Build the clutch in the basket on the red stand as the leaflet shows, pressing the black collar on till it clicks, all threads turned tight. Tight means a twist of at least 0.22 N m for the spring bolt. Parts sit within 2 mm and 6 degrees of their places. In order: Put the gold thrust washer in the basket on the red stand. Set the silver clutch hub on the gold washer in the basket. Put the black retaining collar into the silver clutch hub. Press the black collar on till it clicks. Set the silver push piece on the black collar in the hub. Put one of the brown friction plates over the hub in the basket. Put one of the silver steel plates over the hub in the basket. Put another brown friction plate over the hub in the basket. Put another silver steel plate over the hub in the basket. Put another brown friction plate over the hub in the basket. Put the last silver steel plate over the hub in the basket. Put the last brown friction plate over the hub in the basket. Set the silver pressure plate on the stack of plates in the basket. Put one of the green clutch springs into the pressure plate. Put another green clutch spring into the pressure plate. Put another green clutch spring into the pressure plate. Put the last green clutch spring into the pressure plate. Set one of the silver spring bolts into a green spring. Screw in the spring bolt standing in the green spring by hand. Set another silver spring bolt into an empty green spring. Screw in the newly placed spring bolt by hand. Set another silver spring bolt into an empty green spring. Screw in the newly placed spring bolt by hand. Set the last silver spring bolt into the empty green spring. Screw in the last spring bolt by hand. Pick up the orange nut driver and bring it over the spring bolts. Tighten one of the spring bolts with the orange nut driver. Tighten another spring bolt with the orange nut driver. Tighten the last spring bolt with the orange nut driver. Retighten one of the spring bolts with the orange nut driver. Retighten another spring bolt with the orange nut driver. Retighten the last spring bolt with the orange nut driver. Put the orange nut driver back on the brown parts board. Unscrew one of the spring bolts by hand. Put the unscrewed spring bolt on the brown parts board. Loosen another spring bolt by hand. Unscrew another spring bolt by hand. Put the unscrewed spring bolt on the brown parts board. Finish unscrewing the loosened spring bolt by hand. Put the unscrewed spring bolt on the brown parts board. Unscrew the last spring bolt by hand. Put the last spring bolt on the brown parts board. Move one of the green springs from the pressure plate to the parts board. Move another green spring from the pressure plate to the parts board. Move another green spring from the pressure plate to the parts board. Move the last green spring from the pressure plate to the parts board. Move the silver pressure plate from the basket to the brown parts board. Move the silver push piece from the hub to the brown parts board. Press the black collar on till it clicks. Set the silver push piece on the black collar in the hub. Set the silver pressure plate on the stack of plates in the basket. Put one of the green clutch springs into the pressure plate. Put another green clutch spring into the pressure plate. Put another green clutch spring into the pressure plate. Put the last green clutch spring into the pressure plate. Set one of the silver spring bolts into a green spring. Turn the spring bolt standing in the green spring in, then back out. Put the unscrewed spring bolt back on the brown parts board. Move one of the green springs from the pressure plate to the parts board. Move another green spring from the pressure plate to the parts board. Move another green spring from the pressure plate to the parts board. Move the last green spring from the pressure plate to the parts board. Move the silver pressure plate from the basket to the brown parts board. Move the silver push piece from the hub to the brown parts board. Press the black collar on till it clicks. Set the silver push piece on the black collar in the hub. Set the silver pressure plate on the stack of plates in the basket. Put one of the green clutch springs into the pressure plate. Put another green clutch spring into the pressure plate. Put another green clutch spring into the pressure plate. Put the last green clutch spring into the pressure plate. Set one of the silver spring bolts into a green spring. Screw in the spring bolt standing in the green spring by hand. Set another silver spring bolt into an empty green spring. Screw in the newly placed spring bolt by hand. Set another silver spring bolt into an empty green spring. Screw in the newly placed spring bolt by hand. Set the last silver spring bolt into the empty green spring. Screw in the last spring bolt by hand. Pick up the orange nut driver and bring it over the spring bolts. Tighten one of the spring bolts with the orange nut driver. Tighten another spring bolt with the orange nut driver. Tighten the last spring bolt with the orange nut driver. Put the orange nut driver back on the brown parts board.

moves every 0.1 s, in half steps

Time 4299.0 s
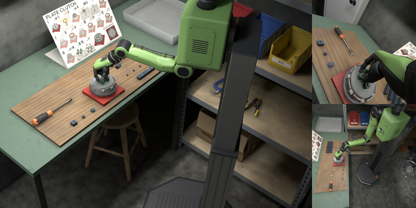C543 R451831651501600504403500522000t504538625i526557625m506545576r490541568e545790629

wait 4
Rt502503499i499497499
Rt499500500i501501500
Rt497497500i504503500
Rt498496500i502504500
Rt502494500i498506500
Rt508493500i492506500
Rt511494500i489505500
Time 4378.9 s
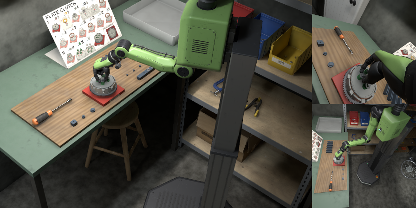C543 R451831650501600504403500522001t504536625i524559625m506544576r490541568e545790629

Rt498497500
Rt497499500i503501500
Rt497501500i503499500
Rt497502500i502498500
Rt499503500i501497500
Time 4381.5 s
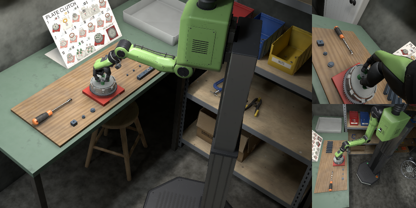C543 R451831651501600504403500522010t508530625i522565626m506544576r490541568e545790629

Rt505498500i496501500m500499498r500499498
hold
Rt505498500i496501500
Ri498500500
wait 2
R500498500
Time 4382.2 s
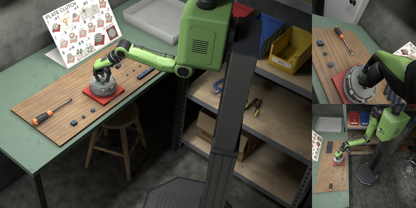C543 R451831651501600504403500522012t515528625i515566626m506543574r490540566e545790629

R500494498
R500486498500500502500
R500476498500500504500
R500470500502500506500
R502470500502500506500
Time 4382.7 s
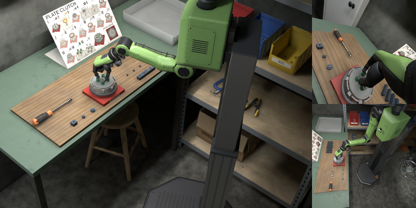C543 R450826650497600505403496522012t515528625i515566626m506543574r490540566e546790629

R502476500
R500488500500500502500
R498496500
hold
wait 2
Rt500494501i499508501
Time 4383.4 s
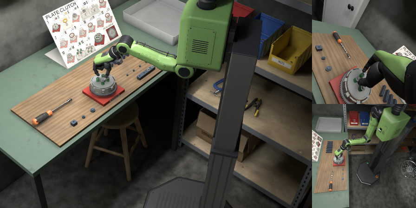C543 R451824650496600505403495522012t515528625i515566626m506543574r490540566e546790629

Rt500481502i499521502
Rt500468500i500532500
Rt501467497i501530496
hold
hold
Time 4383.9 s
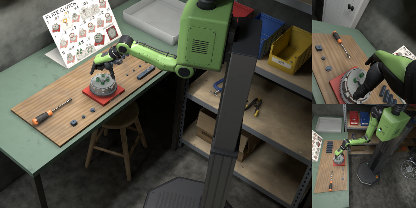C543 R451824650496600505403495522067t515490624i515601625m506543574r490540566e546790629

Rt500496499
hold
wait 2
R508504508500504500500t500506501i500496500
R519508517500508500500t500512501i500490500
R538516534500514500500t500514501
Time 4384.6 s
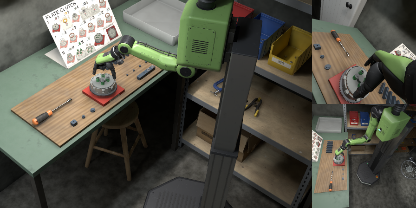C543 R453825653496600505404495526056t515496624i515592627m506543574r490540566e548791630

R553520547498520500500t500512498i500495498
R565526558498526498500t500511491i500492488
R574528564498528498500t500513483i500488482
R576528568498528500500i501490484
R576528568498530500500t501511490i501491492
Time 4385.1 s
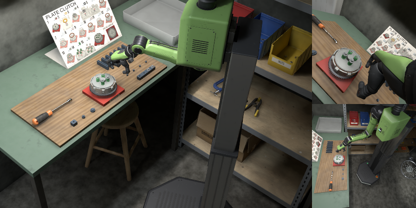C543 R471832668498600503412496548030t516515608i516577608m506543574r490540566e564789642

R576526568498530498500t501510497i501490499
R576526568498528498500t501510499i501488500
R576524566498528498500t501509500i501489500
R578524566498528498500i501495500
R580522566498528498500t501504500i501496500
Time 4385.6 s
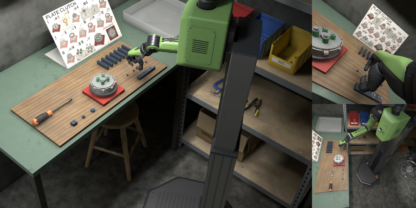C543 R490838684500600501427499568009t517529607i518563608m506543574r490540566e581782656

R578522566498528498500t500501500i500499500
R571520560498526498500t499497499i500495499m500500499r500500499
R565516554500524500500t500500499i500499500m499500500r501500500
R548510539500518500500i500499499m499500500
R532506526500512500500t501504499i501498499m500500499r500500499
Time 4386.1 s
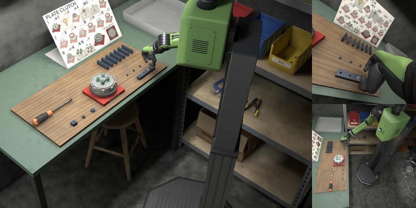C543 R506843697500600500442500582007t518530606i518560607m506543574r491540566e591772667

R515502513t500501500i500501500m500500501r499500500
Rt500502500i500499500m501500500
Ri499502501m500500501r500500501
Rt500501501
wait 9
R496512498500496500500
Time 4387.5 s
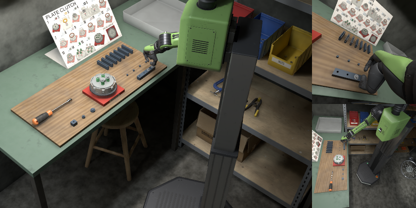C543 R508843698500600500443500582005t518532607i518561608m506543574r490540566e592771668

R494526498500492500500
R492536496500488500500
R492540496500488500500
R494534496500490500500
R498526498500494500500
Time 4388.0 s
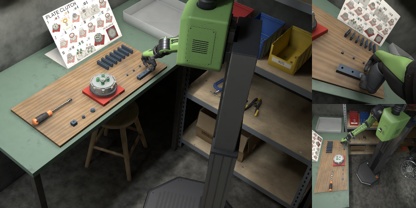C543 R506851698500600500436500577005t518532607i518561608m506543574r490540566e589775664

R498512500
hold
hold
Rt500504500i501496500
Rt500505500i501495500
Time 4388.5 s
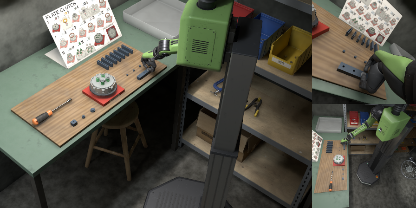C543 R506853698500600500436500577002t518534607i518559608m506543574r490540566e588776663

Ri501495500
Ri500495500
Rt500498499i500499499
Rt500500498i500497498m500500499r500500499
Rt501503497i501496497m500500497r500500497
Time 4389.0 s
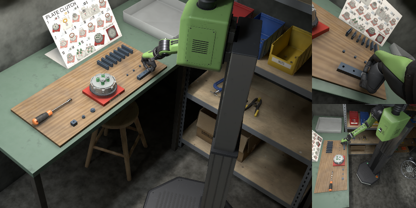C543 R506853698500600500436500577000t518535606i519556608m506543574r490540566e588776663

Ri501495497
Rt500506498i501493497m500500497r500500497
Rt500506498m500500497r500500497
Rm500500497
Rm500500497r500500497
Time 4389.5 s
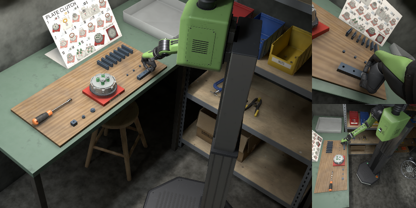C543 R506853698500600500436500577000t517535606i518556608m506543569r490540561e588776663

Rm500500497r500501497
hold
Rm500500497r500501498
hold
R502498500t501505497i501494496m500501498r500501498
R502496500m500501498
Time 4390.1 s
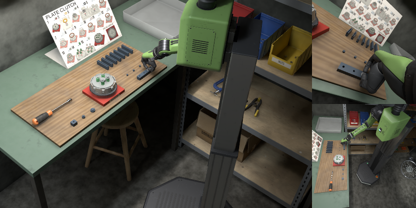C543 R506853698500600500436500577000t517535606i518556608m506544564r490542557e588776663

R500494500i501494497r500501499
R500494500m500501499r500501499
Rt500505498i501495498
R500498500
hold
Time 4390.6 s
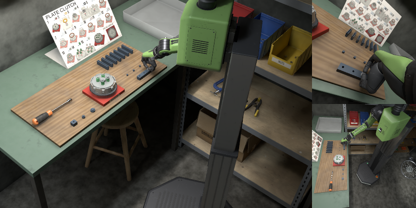C543 R506852698500600500436500577000t518535607i519555608m506545563r490543555e589775663

hold
hold
R500488500500504500500
R498478498500506500500
R492470494
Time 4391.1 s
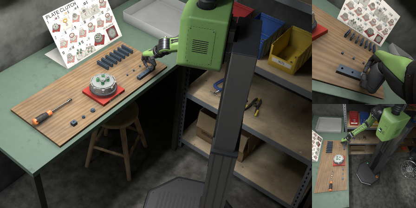C543 R506850698500600500437500578000t518535607i519555608m506545563r490543555e589774664

R481470487500502500500
R458472474500498500500
R438474461500492500500
R421474452500486498500
R413474447498484498500
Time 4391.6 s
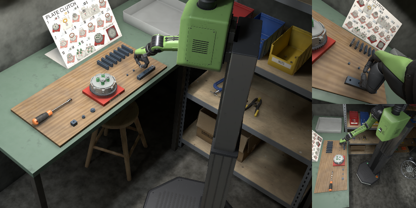C543 R494842691501600500434500575000t518535607i519555608m506545563r490543555e582779660

R409474443498482498500
R411472443498480500500
R411470445496480500500
R413470445496480498500
R413468445496480498500
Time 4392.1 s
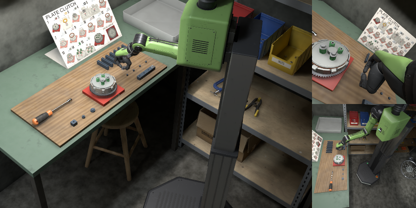C543 R471835677502600498422503563000t518535607i519555608m506545563r490543555e562788649

R413468445494480498500
R417468447494482498500
R427470452496482498500
R446476465496486500500
R467484476498492500500
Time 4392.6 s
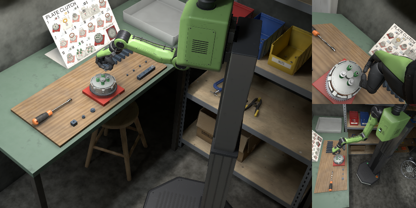C543 R452827665504600495414506550000t518535607i519555608m506545563r490543555e543788640

R485492487498496500500
hold
hold
R500500500
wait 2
R500502500502498504500
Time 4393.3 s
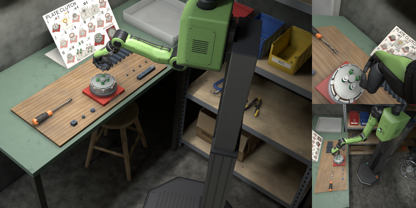C543 R450826663504600494413506548000t518535607i519555608m506545563r490543555e541788639

R500506500504494508500
R500510498507492512500
R500510498509490514500
R502510498511490515500
R500508498511490517500
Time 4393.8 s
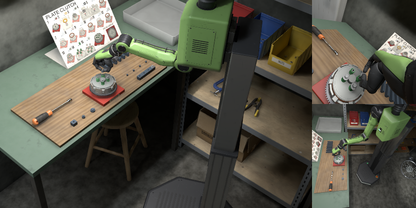C543 R450829663493600501409493541000t518535607i519555608m506545563r490543555e546789638

R502508498511490517500
R504506496511490515500
R504506496509492514500
R504506496507494512500
R502508498504496506500
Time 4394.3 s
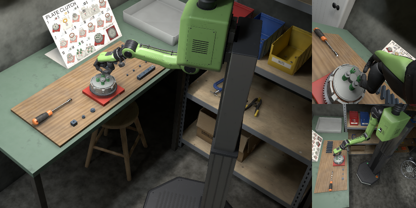C543 R450830663481598508408479533000t518535607i519555608m506545563r490543555e553790636

R502508498502498502500
R500506498
R504506498
R504504498500500498500
R502504500498502496500
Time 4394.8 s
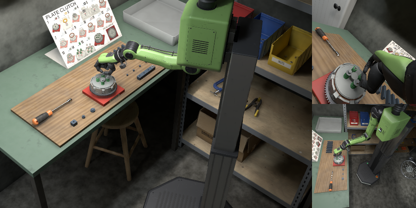C543 R451831662481598508408479533001t518535607i519555608m506545563r490543555e554790636

R500502500496504492500
R498502502491506488500
R496502502491508486500
R494502502491508486500
R494500502491510486500
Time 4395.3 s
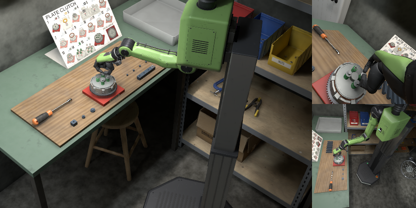C543 R450832662491600502408491539001t518535607i519555608m506545563r490543555e550790637

R496502504491510486500
R496502504491510486500
R496500502491508486500
R496500502493506486500
R498500502495504490500
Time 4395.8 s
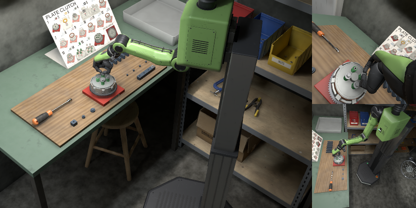C543 R450832663503600495411505546000t518535607i519555608m506545563r490543555e543789638

hold
R500500500498502498500
hold
R500500500500500500500
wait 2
Rt500503499i500498499
Rt499500500i500499500
Rt500498500i500502500
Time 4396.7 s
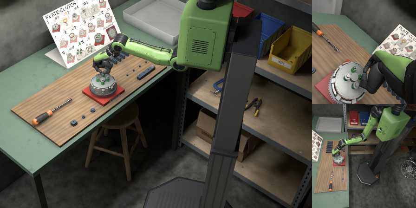C543 R450832663504600494412506547001t517535607i519556609m506545563r490543555e541788639

Rt500497501i500503500
Rt501495501i500505500
Rt500495500i499508499m500499505r500498504
Rt500498499i499506499m500498507r500499505
Rm500498507r500500507
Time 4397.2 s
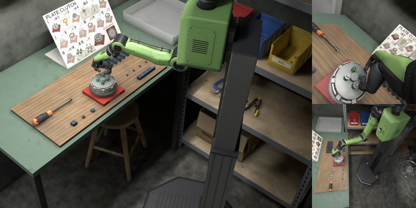C543 R450832663504600494412506547009t517530607i518564607m506543568r490542560e541788639

Rm500500506r500499506
Rm500500505r500499505
Rr500499503
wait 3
R500498500
R500492500
